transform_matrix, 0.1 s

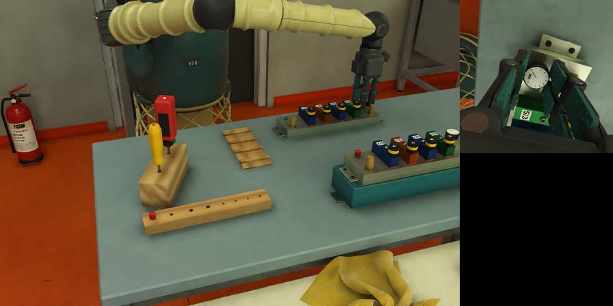R 539 475 60, 0 0 -100, 100 -3 0, 29. Base. Camera 1681 -320 677, -82 25 -52, 30 95 -2
matrix: 0.033 0.999 0.000 0.539 0.999 -0.033 0.003 0.475 0.003 0.000 -1.000 0.060; gripper: 0.029
base: 0.000 0.000 0.000

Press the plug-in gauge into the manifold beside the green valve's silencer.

matrix: 0.032 0.999 -0.003 0.538 0.999 -0.032 -0.002 0.475 -0.002 -0.003 -1.000 0.064; gripper: 0.000
